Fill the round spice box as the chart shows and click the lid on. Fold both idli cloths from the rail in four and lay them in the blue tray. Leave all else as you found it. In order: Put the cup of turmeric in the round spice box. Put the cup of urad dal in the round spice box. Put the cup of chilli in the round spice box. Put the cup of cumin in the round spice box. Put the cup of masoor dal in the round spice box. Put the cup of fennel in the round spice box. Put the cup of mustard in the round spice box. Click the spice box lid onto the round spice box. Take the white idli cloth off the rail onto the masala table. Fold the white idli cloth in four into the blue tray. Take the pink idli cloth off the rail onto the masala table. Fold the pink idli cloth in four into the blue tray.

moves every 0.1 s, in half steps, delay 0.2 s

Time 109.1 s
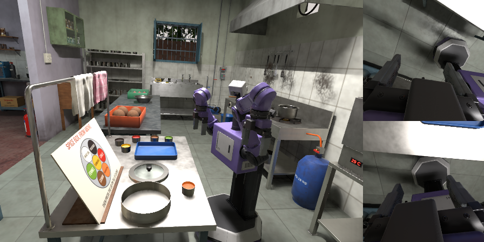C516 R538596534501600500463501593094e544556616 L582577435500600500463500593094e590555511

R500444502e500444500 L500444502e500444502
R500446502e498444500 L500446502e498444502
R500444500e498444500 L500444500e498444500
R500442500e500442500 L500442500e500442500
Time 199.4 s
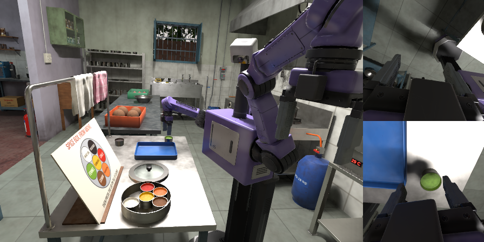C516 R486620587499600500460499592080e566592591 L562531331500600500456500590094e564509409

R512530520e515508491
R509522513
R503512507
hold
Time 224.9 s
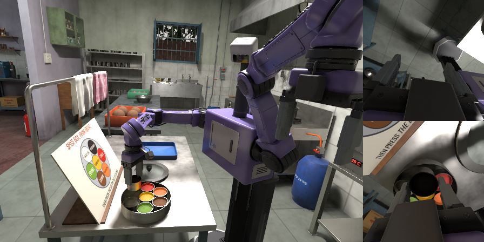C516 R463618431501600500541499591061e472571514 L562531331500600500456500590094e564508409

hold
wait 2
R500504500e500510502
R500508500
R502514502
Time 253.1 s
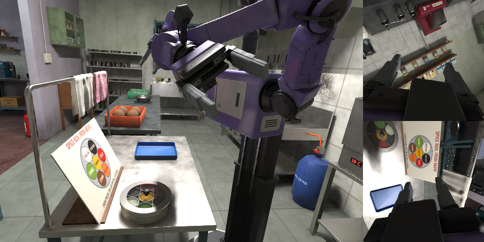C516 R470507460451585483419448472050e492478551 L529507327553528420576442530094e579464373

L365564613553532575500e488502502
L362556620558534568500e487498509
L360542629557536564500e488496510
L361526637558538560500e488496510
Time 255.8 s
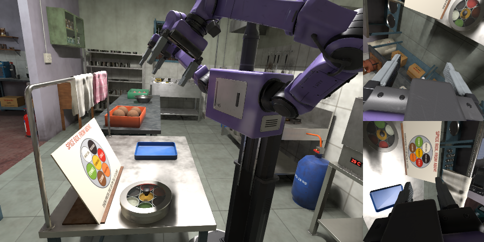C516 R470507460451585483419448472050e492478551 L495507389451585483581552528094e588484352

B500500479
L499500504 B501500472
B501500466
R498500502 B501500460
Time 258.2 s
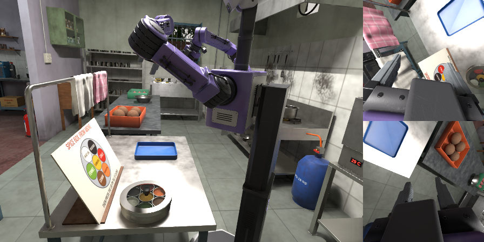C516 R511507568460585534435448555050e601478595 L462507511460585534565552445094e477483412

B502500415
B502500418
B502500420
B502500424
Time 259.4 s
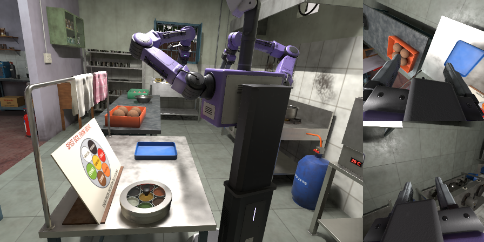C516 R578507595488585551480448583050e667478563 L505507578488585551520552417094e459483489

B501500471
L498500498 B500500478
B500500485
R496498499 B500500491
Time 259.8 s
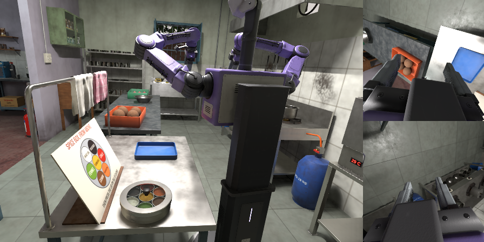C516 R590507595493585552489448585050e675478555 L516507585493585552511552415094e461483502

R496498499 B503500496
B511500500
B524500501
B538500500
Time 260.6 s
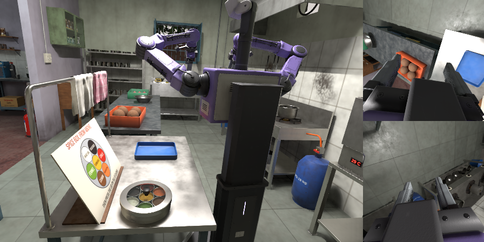C516 R590506607495585552492447585050e674478565 L516506600495585553509553415094e458483519

B564500501
B559500501
B550500501
B539500501
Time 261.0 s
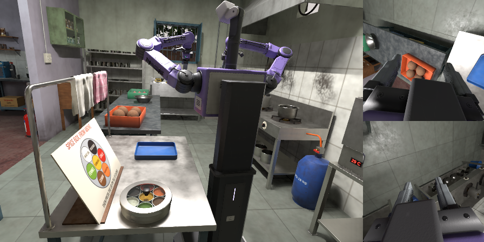C516 R584507634495585552491448585050e668478591 L510507626495585552509552415094e452483544

B525500500
B511500500
B502500504
B499500511
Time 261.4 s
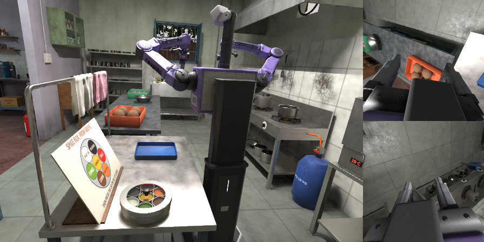C516 R580507651495586551491448585050e664478608 L505507643495586552509552415094e449483560

B499500519
B500500526
L495504505 B501500533
R496502503 B501500539
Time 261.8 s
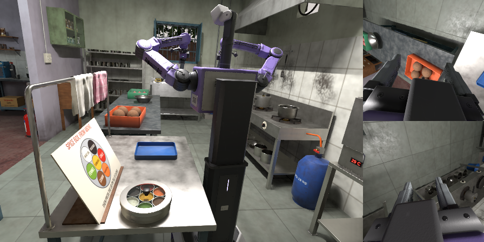C516 R579506650494585552490448585050e662478610 L504506641494585552510552415094e448483558

R498500498 B501500545
B501500551
B501500557
L498500498 B501500563
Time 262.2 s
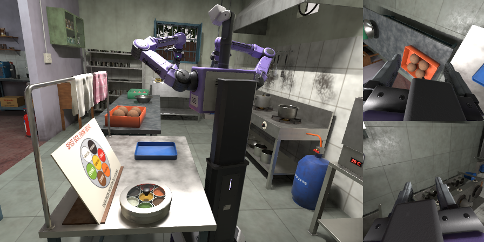C516 R565507652488585551481448583050e654478620 L492507634488585551520552417094e446484545

B501500568
R498500500 B502500572
B502500576
B502500580
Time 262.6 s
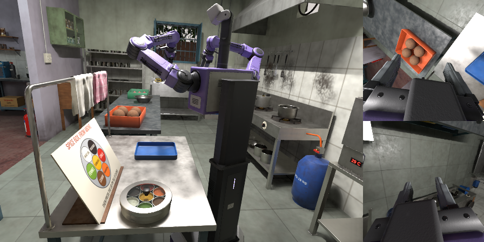C516 R545507649479585548466448578050e637478633 L476507619479585548534552422094e446484524

B501500583
B501500586
R500500498 B502500588
B502500590
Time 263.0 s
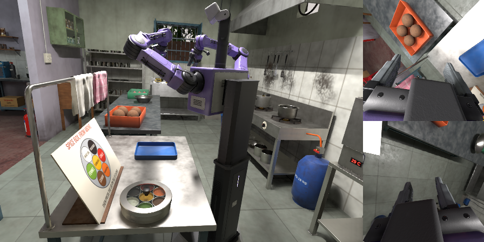C516 R519507641469585542450448569050e613478647 L459507597469585542550552431094e451484497

B502500591
B502500591
B502500591
B502500590
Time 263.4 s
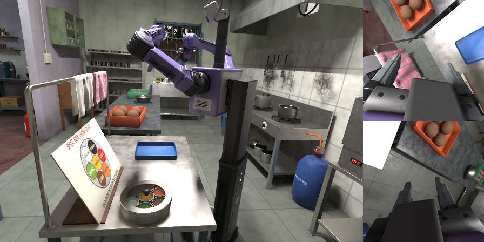C516 R494507626460585533434448554050e583477654 L446507568460585533566552446094e463484469

B502500589
B502500587
B502500585
B502500582
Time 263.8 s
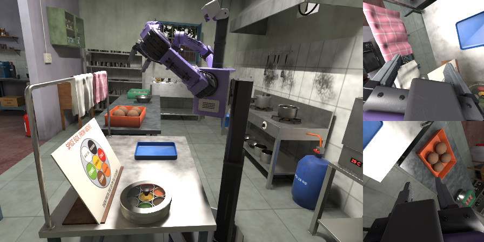C516 R473507604453585522423448536050e552477655 L441507536453585522577552464094e483484445

B502500578
B501500574
B501500569
B501500564
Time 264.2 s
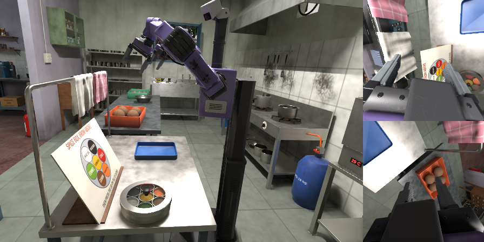C516 R459507581449585510416448517050e524477648 L444507507449585511584552483094e505484428

B502500559
R500500502 B502500554
B501500547
L498500502 B501500540
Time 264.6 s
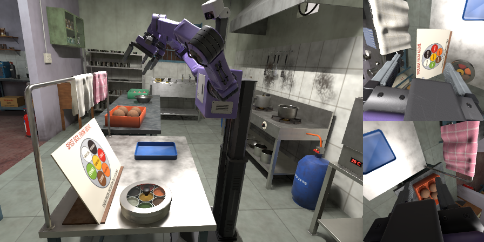C516 R452507560448585501415448501050e504477638 L451507485448585501585552499094e526484418

R501498504 B501500534
B501500528
B500500520
B500500512
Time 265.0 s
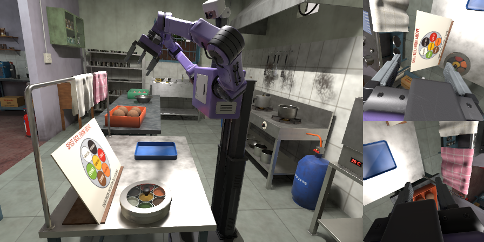C516 R449507546448585495415448491050e491477630 L457507471448585495585552509094e540484414

R500500502 L498500502 B500500506
hold
hold
R500500502
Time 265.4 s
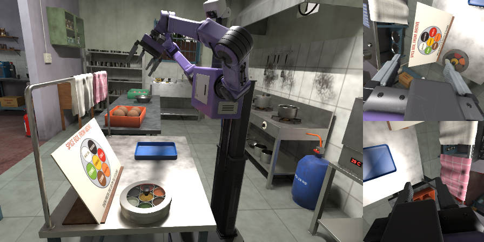C516 R449507541448585492416448488050e488478627 L460507467448585492584552513094e545484413

hold
hold
R489502494 L488502500500500500491
R474502491 L472504503500500502482
R454506484 L450506505499502504500
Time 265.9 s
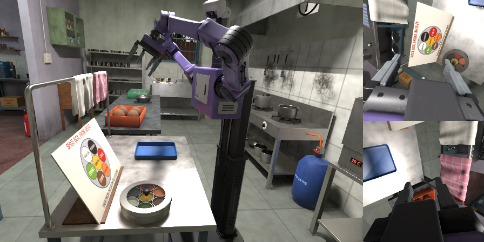C516 R449507541448585492416448487050e488478627 L460507467448585492584552513094e545483414

R435508478500502498497 L432508507499502506491
R417512471 L412512507499502506500
R406512467500502498500e458514451 L400514507500502508491e438508526
R399512464500502498500e455518445 L392516509500502508500e433512531
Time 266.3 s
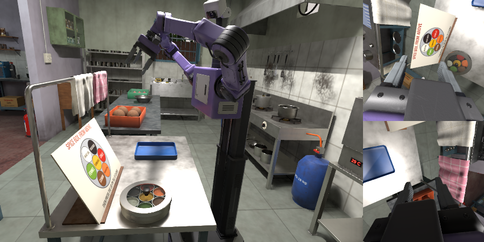C516 R443507539449585493415448488047e485478624 L454507468447584492584554512067e541483415

R395512463500502498500e456520441 L388514509500502510491e431516534
R393514463e460518438 L386514510500502510500e432514537
R393514463500502500500e461518434 L388514509498502511496e433516541
R395512463500502500500e462520430 L388514509498504511500e433518543
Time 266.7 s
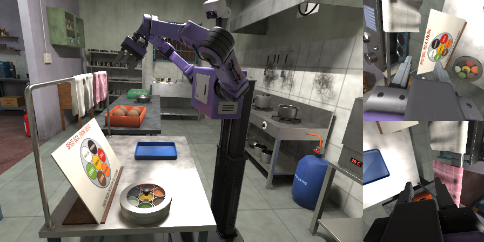C516 R431509535450586493414450489047e479480616 L440509469445583493582556511049e531484420

R395512463500504500500e465522425 L388514511498504511500e434520547
R395512463e467524421 L388514511498504511500e434522551
R395512463500502500500e472526416 L388514511500502512500e438524557
R402512466500502500500e476526415 L396512510500502510500e442526558
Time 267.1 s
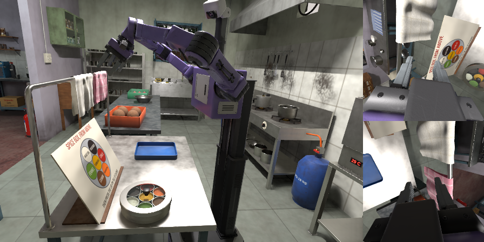C516 R414511529451587494413451490047e473483605 L423512470441580493580560509045e520487427

R413510470e482526416 L406510508500502510500
R430508475500502500500 L426508506500502508500
R447504480 L444506505
R469502488 L466502502499500506500
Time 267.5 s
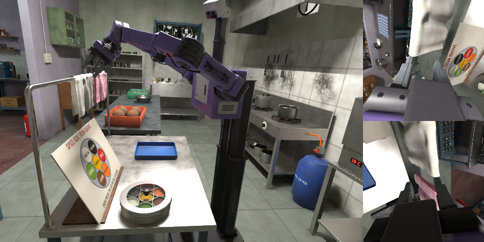C516 R396513523452588496413452491047e469487592 L404514472437577494577563508045e510490436

R484500493
hold
hold
hold
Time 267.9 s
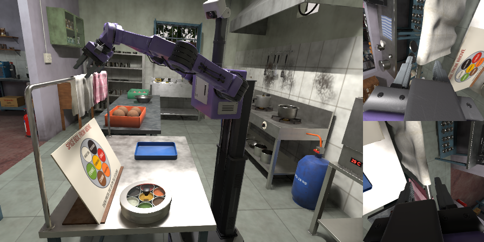C516 R390514520453588496412453491047e468489584 L396515472435576494575565508045e506492441

hold
hold
hold
L500498500
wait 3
R498504498 L496504499
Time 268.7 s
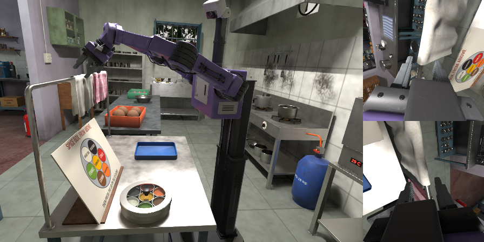C516 R389514520452588496413452491047e468489583 L396515472434575493575566508045e506492441

R494508499 L491508498
R489514498498500500500 L485514499
R485520499 L479518498
R483524497 L475522499
R481528497 L475524499
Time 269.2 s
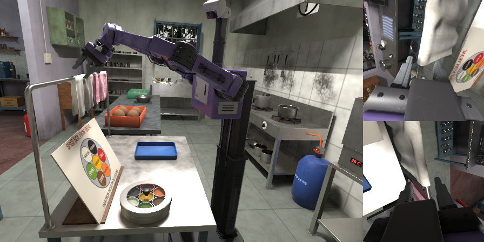C516 R389515520452588496413452491047e468489583 L395516472434575493575566508045e506493442

R483528497 L477524498
R485526497 L480522500
R487524498 L484520499
R490522500 L485518499500500500500
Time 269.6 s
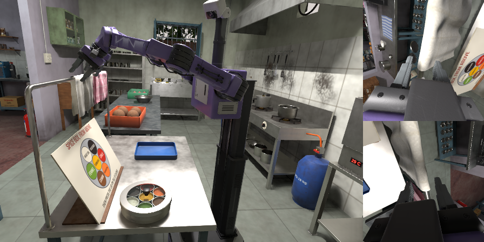C516 R386518520452588495413452492047e467491582 L392519472434575493575566508045e504495444

R492518500 L488516500
R494512499 L490512500
R496508499
hold
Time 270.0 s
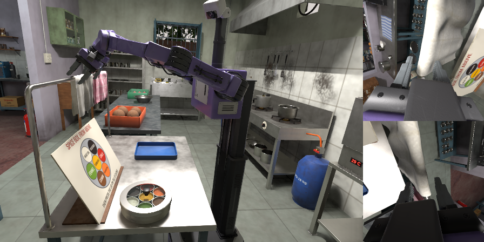C516 R384522519452588495413452492047e467493581 L389522471434575493575566508045e502497446

hold
hold
hold
R500500502500500498497 L500500500500500500497
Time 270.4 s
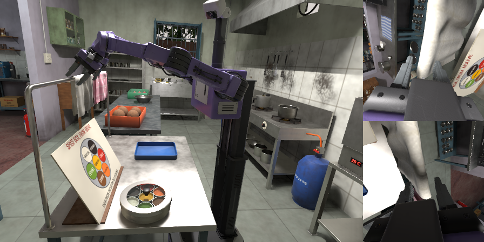C516 R383524519452588495413452492047e466494581 L388523471434575494575566507045e502497447

R500500500500500498496
L500500500500500500497
R500498500500500500497
L502500500500500500497
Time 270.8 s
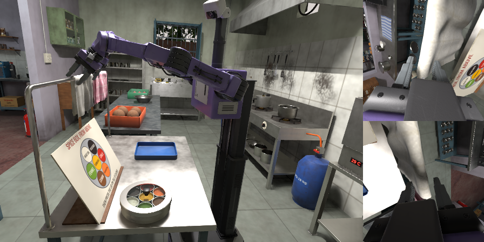C516 R383524519452588495413452492043e466494581 L388523471434575493575566507042e502497447

R500498502500500500497
L500498500500500500497
R500500500500500500497 L500498500
L500498500500500500497
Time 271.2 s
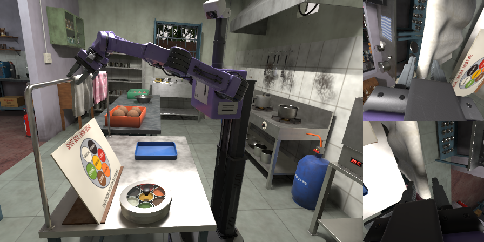C516 R383524519453588495412452492037e467494581 L388524471434575494575566507036e502497447

R500500500500500500497
L500500500500500500497
R502500500500500500497
L500500500500500500497
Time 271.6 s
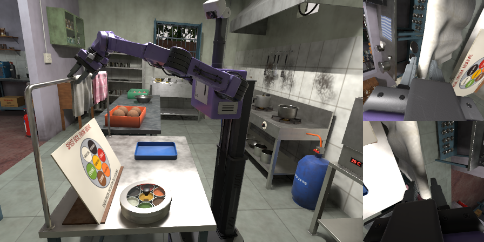C516 R383524519453588495412452492031e467494581 L388523471434575494575566507030e502497447

R500500500500500500497
L500500500500500500497
R500500500500500500497
L502500500500500500497
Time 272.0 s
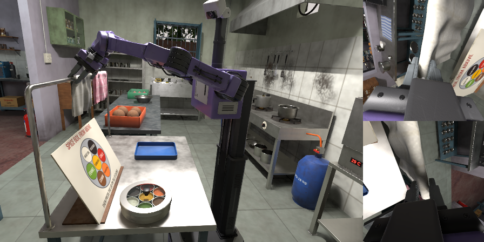C516 R383524519453588495412452492025e466494581 L388523471434575494575566508024e502497447

R502500500500500500497
L500500500
R500500502500500500497
hold
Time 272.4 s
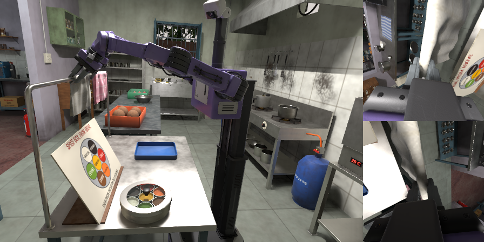C516 R383524519453588495412452492019e467494581 L388523471434575494575566508019e502497447

hold
R500500500500500500496
R500500500500500500509
hold
